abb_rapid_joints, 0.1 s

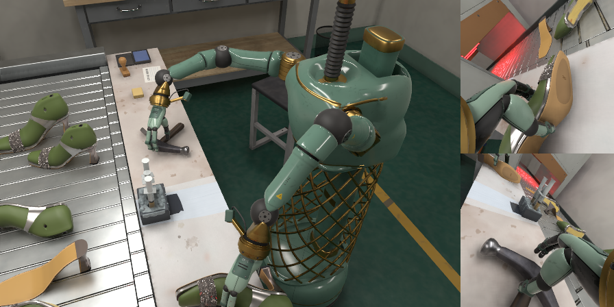R joints 93 40 81 59 -54 -53 -37, 523 -162 32, -4 16 -99, 69 72 8, 58, tips 11 1 104, 18 72 105, 3 72 105. L joints 137 22 -13 87 -62 -19 72, 473 392 38, 0 0 -100, -72 -69 0, 51, tips 13 -8 104, 18 -71 105, 4 -71 105. Torso joints 570. Camera 608 736 773, -25 -70 -67, -94 33 0
T_ROB_R: MoveAbsJ [92.8,39.7,81.3,58.9,-54.1,-52.8,-36.5], vmax, fine, tool0;
T_ROB_R: g_MoveTo 57.6;
T_ROB_R: Set_thumb [11.3,1.4,103.8];
T_ROB_R: Set_index [17.6,71.5,105.4];
T_ROB_R: Set_middle [3.2,71.8,105.0];
T_ROB_L: MoveAbsJ [137.0,22.2,-13.0,87.0,-61.5,-19.0,71.7], vmax, fine, tool0;
T_ROB_L: g_MoveTo 50.6;
T_ROB_L: Set_thumb [13.1,-8.2,104.5];
T_ROB_L: Set_index [17.8,-71.4,105.1];
T_ROB_L: Set_middle [3.7,-71.4,105.3];
Set_torso [570.5];

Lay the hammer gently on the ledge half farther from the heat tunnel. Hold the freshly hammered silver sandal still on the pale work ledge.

T_ROB_R: MoveAbsJ [97.8,40.9,83.3,60.9,-56.1,-57.8,-31.9], vmax, fine, tool0;
T_ROB_R: g_MoveTo 54.8;
T_ROB_R: Set_thumb [11.3,5.4,103.8];
T_ROB_R: Set_index [17.0,71.5,105.4];
T_ROB_R: Set_middle [3.1,72.0,105.0];
T_ROB_L: MoveAbsJ [136.8,22.0,-13.3,87.1,-61.6,-18.6,72.1], vmax, fine, tool0;
T_ROB_L: g_MoveTo 55.7;
T_ROB_L: Set_thumb [13.1,-5.2,103.5];
T_ROB_L: Set_index [17.8,-74.4,105.1];
T_ROB_L: Set_middle [3.7,-75.4,105.3];
Set_torso [572.0];
